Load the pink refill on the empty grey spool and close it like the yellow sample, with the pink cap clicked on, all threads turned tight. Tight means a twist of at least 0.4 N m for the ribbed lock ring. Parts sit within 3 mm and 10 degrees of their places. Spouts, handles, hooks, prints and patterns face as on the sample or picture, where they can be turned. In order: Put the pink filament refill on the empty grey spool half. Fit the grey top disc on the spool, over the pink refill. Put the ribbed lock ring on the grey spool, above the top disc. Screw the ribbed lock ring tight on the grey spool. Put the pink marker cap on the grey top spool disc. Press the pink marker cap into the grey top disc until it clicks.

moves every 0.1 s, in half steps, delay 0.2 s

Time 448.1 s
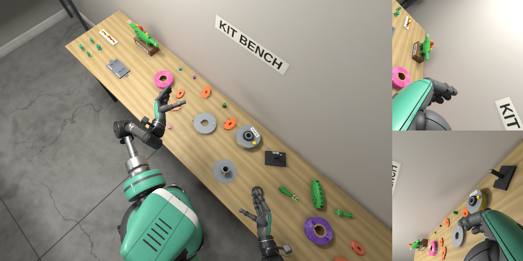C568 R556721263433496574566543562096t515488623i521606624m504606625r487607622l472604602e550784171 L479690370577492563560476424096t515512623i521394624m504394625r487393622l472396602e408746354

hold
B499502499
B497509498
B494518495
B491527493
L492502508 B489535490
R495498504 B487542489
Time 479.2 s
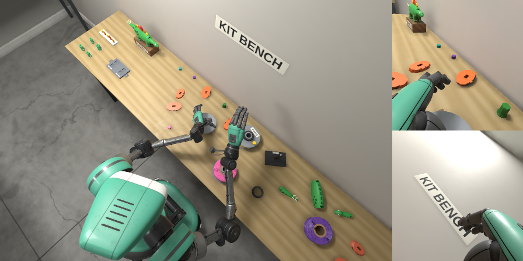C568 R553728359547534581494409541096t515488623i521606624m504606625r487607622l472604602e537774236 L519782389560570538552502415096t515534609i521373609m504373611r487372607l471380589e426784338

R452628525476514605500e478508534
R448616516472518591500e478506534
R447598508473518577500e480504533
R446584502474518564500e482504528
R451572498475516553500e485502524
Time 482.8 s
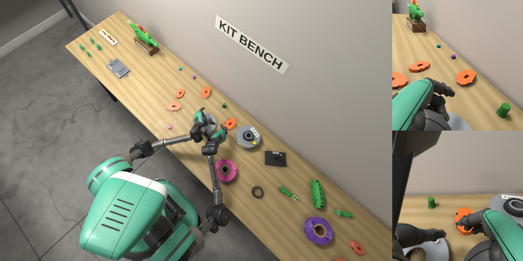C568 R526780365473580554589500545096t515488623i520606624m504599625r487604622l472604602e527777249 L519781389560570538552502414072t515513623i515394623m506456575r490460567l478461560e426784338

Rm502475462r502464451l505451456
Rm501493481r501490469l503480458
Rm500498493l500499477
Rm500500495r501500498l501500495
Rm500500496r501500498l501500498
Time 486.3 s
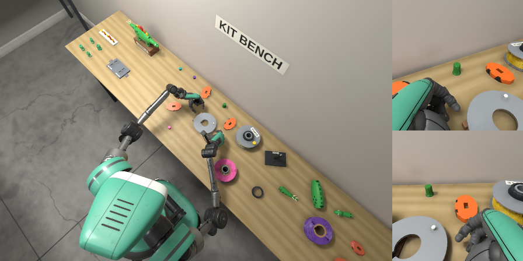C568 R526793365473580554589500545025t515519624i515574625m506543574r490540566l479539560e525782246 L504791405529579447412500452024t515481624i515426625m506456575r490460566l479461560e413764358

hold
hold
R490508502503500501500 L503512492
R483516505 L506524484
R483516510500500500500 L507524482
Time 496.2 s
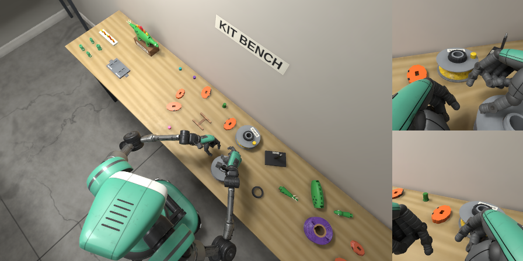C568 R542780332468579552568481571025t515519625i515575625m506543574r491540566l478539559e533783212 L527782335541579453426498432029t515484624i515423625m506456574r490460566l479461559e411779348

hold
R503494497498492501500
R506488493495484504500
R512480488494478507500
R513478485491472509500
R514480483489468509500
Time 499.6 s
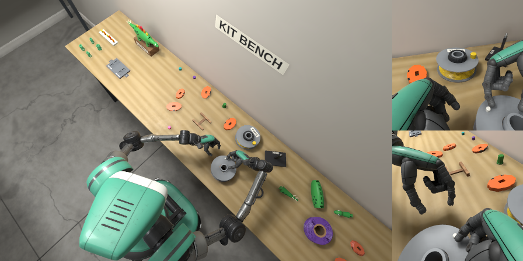C568 R547785318439575475484519597025t515519625i515574625m506543574r491540566l478539559e543765236 L527782335541579453426498432029t515484624i515423625m506456574r490460566l479461559e411779348

R525472487501504497500
R538460472500510491500
R544460461501516487500
R540464463501516487500e518484453
R527474473500512489500
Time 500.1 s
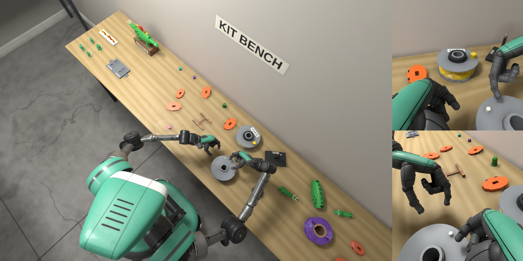C568 R553779314441578478489519598025t515519625i515574625m506543574r491540566l478539559e546762231 L527782335541579453426498432029t515484624i515423625m506456574r490460566l479461559e411779348

R513486485
R505494496499502498500
hold
hold
hold
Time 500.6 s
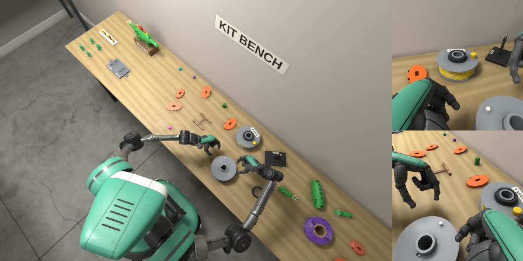C568 R558775309445582482498520598025t515519625i515574625m506543574r491540566l478539559e548761226 L527782335541579453426498432029t515484624i515423625m506457574r490460566l479461559e411780348

Rt500496500i500505501m500500504
Rt500490501i503515502m499505522
Rt500479501i505521501m498528544
Rt500475499i505523498m497552543
Rt501483498i506514497m499554525
Rt500489498i504509498m503529507
Rm503513500
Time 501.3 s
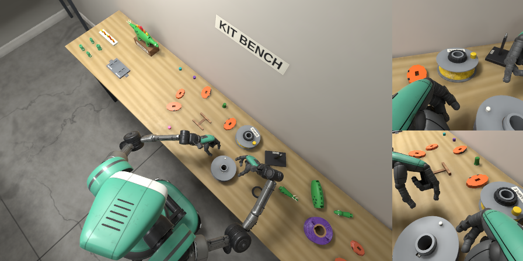C568 R558775309445581482498520598081t515495625i520600626m503581624r491540566l478539559e548760226 L527782335541579453426498432029t515484624i515423625m506457574r490460566l479461559e411780348

Rt500496499i501501500m502508499
Ri500501500
hold
Rm500501500
R501500497t500503501i500497501m500496500
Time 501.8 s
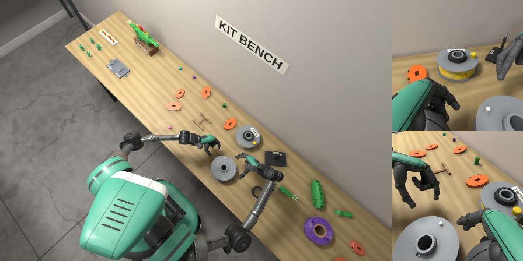C568 R558775309445581482498520598096t515487623i524606624m506607625r491540566l478539559e548760226 L527782335541579453426498432029t515484624i515423625m506457574r490460566l479461559e411780348

R510506487503498492500t500508501i500492501m500490500
R524512474506492484500t500511501i500488501m500487500
R536518458507486477500t500506500i500491499m500494500
R546524447510484474500t500505500i500495498m500495500
R552528440513482470500t500504500i500501499m500497500
R553530437514482468500t500505500i500499500r500500499
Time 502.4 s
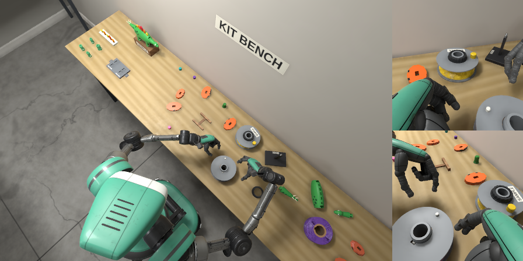C568 R564778303457588483493516599081t515498624i523592626m506595625r491540566l478539559e548761219 L527782335541579453426498432029t515484624i515423625m506457574r490460566l479461559e411780348

R553528437517480469500t500502500i500499500
R552528440517480469500i500499500
R550528441518482470500r499500500
R547528444517484473500
R539522454513488479500
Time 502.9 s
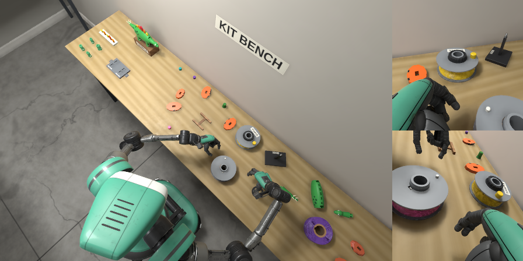C568 R579786287486599492480505598075t515502624i523591625m506592625r491540566l478539559e547762203 L527782335541579453426498432029t515484624i515423625m506457574r490460566l479461559e411780348

R526514469509490485500
R511506486
R505502496
R500500500500500500500
hold
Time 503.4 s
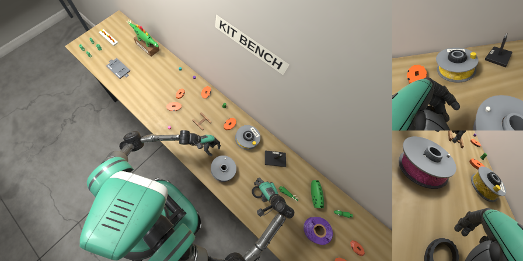C568 R587790279500600500471500596075t515502624i523591625m506592625r490540566l478539559e545761196 L527782335541579453426498432029t515484624i515423625m506457574r490460566l479461559e411780348

hold
R497514499t500504500i500497500m500497500
R495530498t500505500i500498500m500498500
R495536498t500516500i500492500m500493500r500500498l501500499
R497530499t500503500i500498500m500499500r501500500l501500500
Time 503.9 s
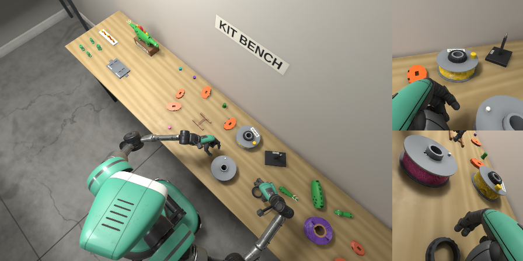C568 R587793279500600500471500596070t516505624i523589625m506590625r490540566l478539559e544762195 L527782335541579453426498432029t515484624i515423625m506457574r490460566l479461559e411780348

R498518501t499497500m500499500r500500501
Rr500500501
hold
Rt500499500
hold
hold
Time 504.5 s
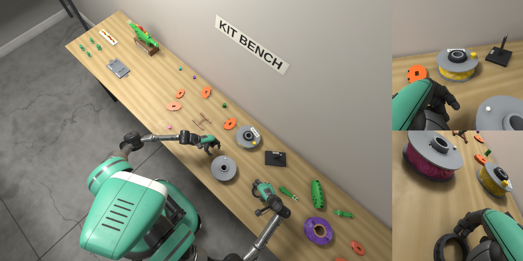C568 R587798279500600500471500596067t515506624i523587625m506588625r490540566l479539559e543764195 L527782335541579453426498432029t515484624i515423625m506457574r490460566l479461559e411780348

Rt500506500i500494500m500494500
Rt500512500i500489500m500489500
Rt500506500i500497500m500498500
Rt501519498i500492500m500493499r500501498l500500498
Rt503535492i499485498m500486496r500500497
Rt504541488i498479496m499479494r500500497l500500497
Ri498478496r500500497
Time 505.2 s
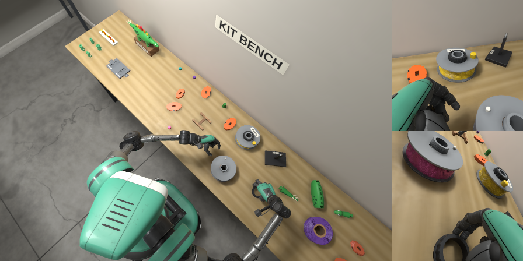C568 R587798279500600500471500596054t515514624i524582626m506583625r490540564l479539558e543764195 L527782335541579453426498432029t515484624i515423625m506457574r490460566l479461559e411780348

Rt504541487i498475495m500476494r500500497l501501498
Ri498476495m500477494r500500497l501501498
Rt503537489i498478496m500479495r500500497l500501498
Rt502533491i498482497m500483496l500500498
Rt501529494i498484498m500485497r500501497l500500498
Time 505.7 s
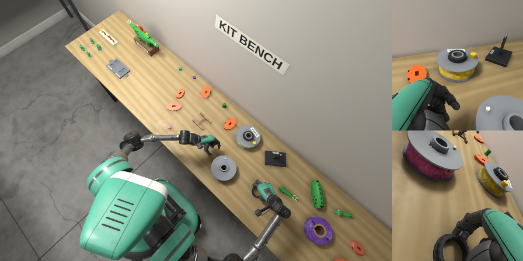C568 R587798279500600500471500596053t515514624i524581625m506581625r490540559l479541554e543764195 L527782335541579453426498432029t515484624i515423625m506456574r490460566l479461559e411780348

R500492500t501526495i499485498m500487497l500501498
R500480500t501525495i499486498l500501498
R500468500t501524496i499487499m500488498r500501499
R500462500
R499468498t501528494i498485498m500486497r499501499
Rt502531493i498484497m500484496r499501499
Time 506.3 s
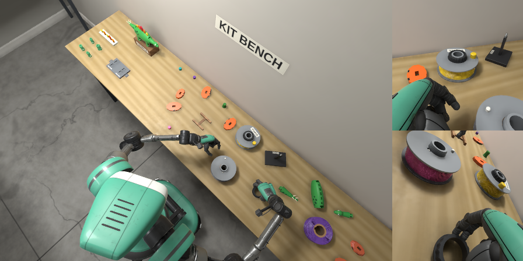C568 R587793279500600500471500596054t515513624i524581625m506582625r490541557l478541551e544762195 L527782335541579453426498432029t515484624i515423625m506457574r490460566l479461559e411780348

R500496500t502534492i498482497m500483496
Rt503535491m500482496r500501500
Ri498482497
Rm500483496
R496498502t502533492i498483497 L497500499t500497500i500502500
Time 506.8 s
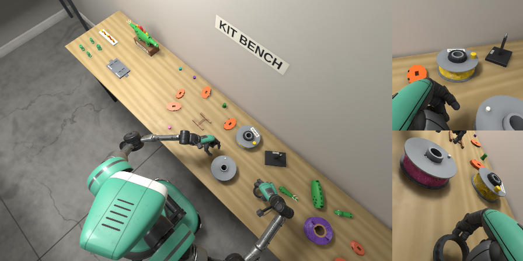C568 R587790279500600500471500596053t515513624i524580625m506581625r490543556l478541551e545762195 L527782335541579453426498432029t515484624i515423625m506457574r490460566l479461559e411780348

R484490509500494500500 L486498493506504499500t500491500i500508500
R469482520500486500500t502530493i499484497m500485496 L475498487512510497500t500494500i500506500
R450470535502478499500t502529494i499485498e506496519 L460498478520518496500t501490499i501510499m500500499r500500499l500500499
R434460544502474499500t502528495m500486497 L449498474524522494500t500501500i500501500m501500500r500499500l500500501
R425456548500470500500i498486498 L450498472526524491500t500498500i500504500
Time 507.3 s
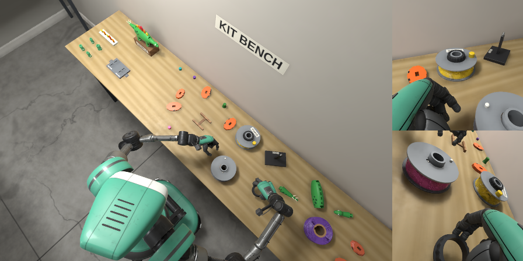C568 R582788282500600500465500594053t515513624i524580625m506581625r490543556l478541551e545761197 L523782333540581456423503436019t515477624i515429625m506457574r490460566l479461559e406779349

R422460552501468502500t502528495 L458498475526526491500t499499501m500500501l500500501
R421470554501466502500m500487497 L471498478526526489500
R419480555500466500500t502529494m500486497 L483500481525524487500t500497499i500503499m499500500
R418494556500466500500t502531493i498484497m500485496 L488500483524524485500t502482495i502518495m500500497r500500498l500500498
R418504556500466500500t503533492m500484496 L490498483523526483500t500499500i499500500m500499500r500501500l500500499
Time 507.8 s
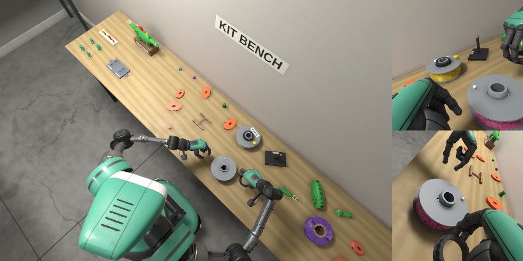C568 R562778295500600500440500580054t515512624i524580625m506581625r490543556l478541551e547763210 L513782327539587468413523457013t515474624i516434625m506457575r490459566l479461560e394777350

R421510554500466500500t503534492i498483497 L491500484521526482500t500494499i500503499m500500499r500500499
R428512549501470502500 L492500486520524480500t499508502i498491502m500500501r500500501
R444510538501478502500 L491500484519524479500i499495502m500500501
R462508523500484500500 L491502484518524477500m500500501
R481504511t502532493 L494504485515526476500
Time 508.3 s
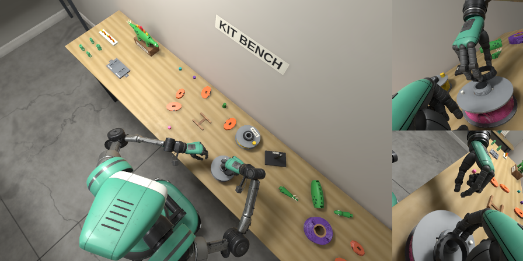C568 R542780309500600500419500559053t515513624i523580625m506581625r490543556l478541551e545766225 L511782323546586477412544484006t515468623i515438624m506456574r490460566l478461559e386774351

L499504487515526476500
Ri499484498m500485496 L512506493513524475500
L521510493510524474500
Rt502531494 L523512498508520479500
L521512504506514484500e523472523
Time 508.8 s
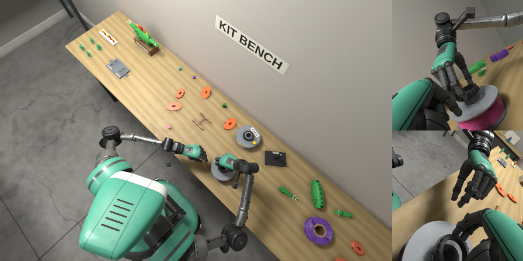C568 R539781311500600500417500555053t515513624i524580625m506581625r490543556l478541551e545766227 L512783320559577477423563511011t515472624i515435626m506456574r490460566l478461559e383768354

R500498500 L521510504505512487500e523496507
R500498500 L522508501504512485500e520524491
L522506499502512486500
L515506500502508490500
L506502499502504495500
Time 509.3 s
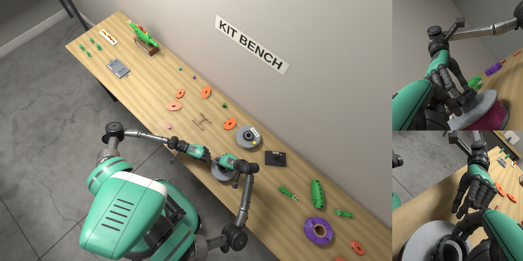C568 R539781311500600500417500555053t515512625i524580625m506581625r490543556l478541551e545766227 L518786320567569472435572524011t515472624i515435626m506456574r490460566l478461559e389770354

hold
hold
hold
R502504499 L503512497
R504510498 L508522494
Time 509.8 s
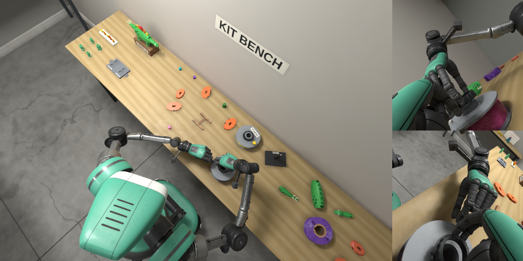C568 R539781311500600500417500555053t515512625i524580625m506581625r490543556l478541551e545766227 L519786320568567471438574526011t515472624i515435626m506456574r490460566l478461559e390773352

R504514498 L508524494
R502514499 L505520496
R499514498t503532493i498484498 L500520500
R499512498 L499518498
R500508500 L499520498
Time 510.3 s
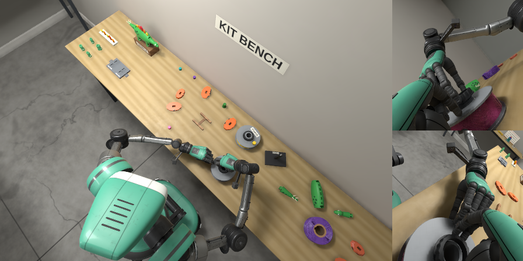C568 R539784311500600500417500555053t515512625i524580625m506581625r490543556l478541551e544767226 L521791320568567471438574526011t515472624i515434626m506456574r490460566l478461559e391778349

R500504500 L500524500
L502522499i501505499
L504518498499500503500i501509498
Li501511498
Li502513498
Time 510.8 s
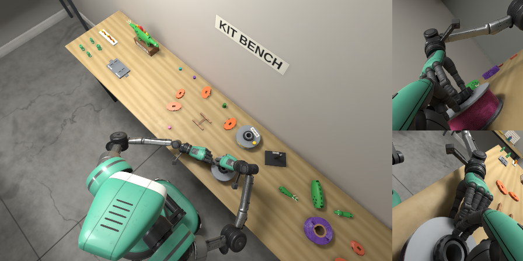C568 R539785311501600500417500555053t515512625i524580625m506581625r490543556l478541551e544767225 L520793320569566471440575526015t515472624i514427626m506456574r490460566l478461559e390780347

R500504500500502500500 Li502514498
R500504500500522500500 Li502515497
R500504500499548503500 Li502516497
R500504500498576501500 Li502517497
R500504500498594501500 L502518499i503518497
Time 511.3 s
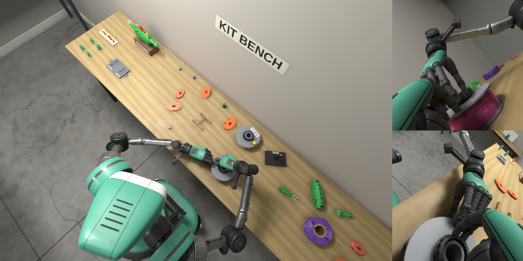C568 R539785311501600500423500564053t515512625i524580625m506581625r490543556l478541551e544769222 L521793320570565470440576526015t515472624i514429626m506456574r490460566l478461559e390780347

R500504500500604500500
R500504500500606500500 Li503519496
R500504500500606500500 Li503520495
R500504500498606501500 Li503521495
R500504500497606499500 Li503522495
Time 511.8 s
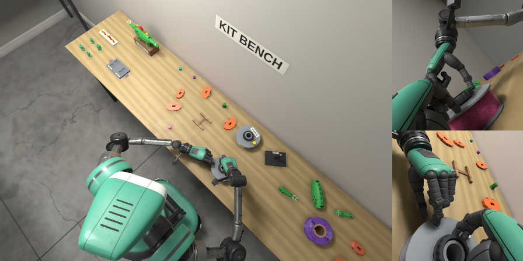C568 R539785311500600500499500600053t514513624i524580626m506581625r490543556l478541551e542771210 L521793320570565471440576525014t515472624i515429626m506456574r490460566l478461559e390780347

R500506500497606499500 Li503522494
R500506500497606499500 Li503523494
R500504500497604499500
R498504501498584501500t504532493i497483497m500484497e501484567 Li504524493
R496504502498564501500e547414538 Li504524493
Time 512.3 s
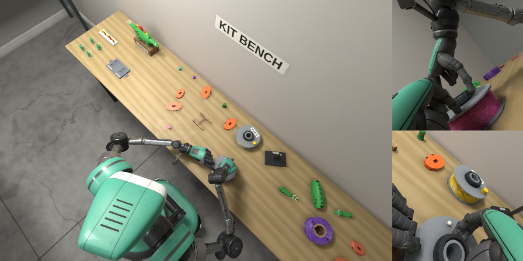C568 R539785311500600501580500559053t515513624i524581626m506582625r490543556l478541551e538776225 L521792319570565470440576526013t515472624i514431626m506456574r490460566l478461559e391780347

R500504500498554501500e569368527 Li504524493
R504504498498554501500e555362530 Li504524493
R502504499496562502500e533362545 Li504524493
R502504499496574502500e511366559
R504504498498586501500t501532493i498481497e493382564 Li504525492
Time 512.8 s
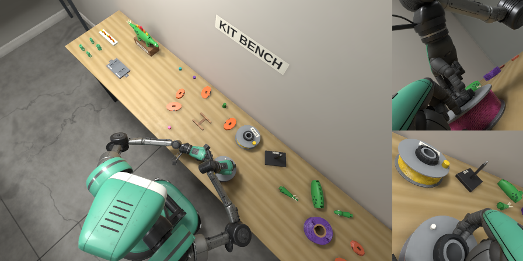C568 R539785311501600501600499506053t517513625i523581625m506581625r490543556l478541551e550747235 L521792319570565471440576525013t515472624i515432626m506456574r490460566l478461559e391780347

R504504498500596500500e479404566
R504504500500604500500e469424564
R504504500498606501500e466442557 Li503526491
R502504499499594503500t500533492i499483497m501486497e466446548
R498504501499566503500e462430538 Li504526491
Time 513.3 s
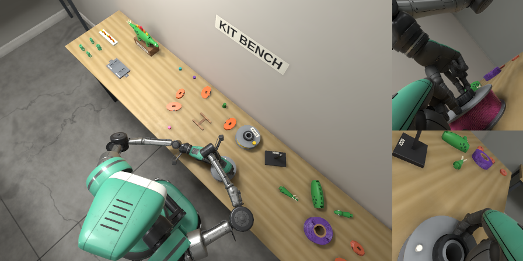C568 R539785311501600501572500430053t517512625i523580625m506580625r490543556l478541551e544723251 L521792320570565470440576525012t515472624i515433626m506456574r490460566l478461559e391780347

R500504500498544501500e443398538 Le500500500
R503502501500534500500t500532493i498484498e437408536
R504500500500524500500e458448523
Li505526491
Rt502530493i498485497m499487497
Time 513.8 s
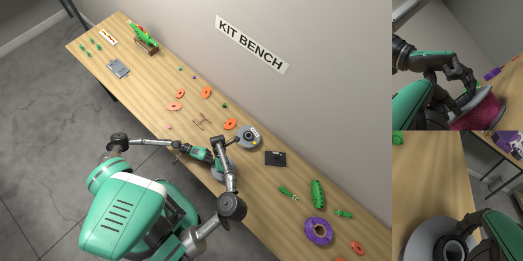C568 R539785311501600500528500404053t514512624i524580625m507581625r490543556l478541551e532704260 L521792319570565470440576525012t515472624i515434626m506456574r490460566l478461559e391781347

hold
Rt503524496i498489498m500490498 Li503526490
Rt501509500i499496500m501496500
R503498501t500499500i500500501m501500500 Li502527490
Rt500499500i500501500m500501500
R501498502500496500500t500499500i500502500m500502500
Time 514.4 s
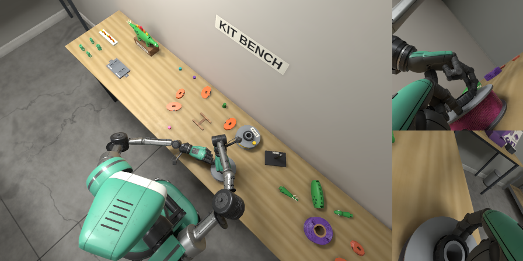C568 R539785311500600500527500404056t514510625i524580626m507581626r490543556l478541551e532703260 L521792319570565470440576525012t515472624i516434626m506456574r490460566l478461559e391781347

R501498502500478500500t500499500i500503500m500503500
R501498502501454502500t500496500i500505500m500505500r500500501l500500501e512494482
R503498501501426502500t501496500i500505500m500505500r500499502l500500503
R503496501500404500500t501498500m500502500r500498506l500499503
R501496502500392500500r500499504l501498505
